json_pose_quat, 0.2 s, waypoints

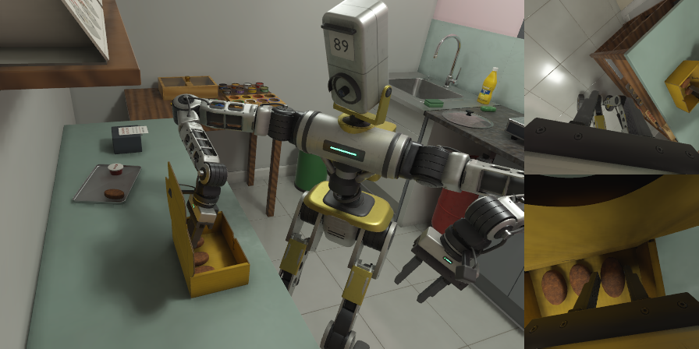R 395 -301 40, 25 -18 -95, -60 -80 0, 40. L 389 270 186, 13 -38 -92, -3 -93 38, 44. Base. Camera 1043 261 742, -76 -41 -49, -51 86 7
{"right": {"position": [0.395, -0.301, 0.040], "rotation": [0.048, 0.937, -0.312, 0.147], "gripper": 0.040}, "left": {"position": [0.389, 0.270, 0.186], "rotation": [0.192, 0.979, -0.003, 0.068], "gripper": 0.044}, "base": [0.000, 0.000, 0.000]}

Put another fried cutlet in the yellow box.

{"right": {"position": [0.396, -0.302, 0.031], "rotation": [0.046, 0.937, -0.312, 0.148], "gripper": 0.039}, "left": {"position": [0.389, 0.270, 0.185]}}
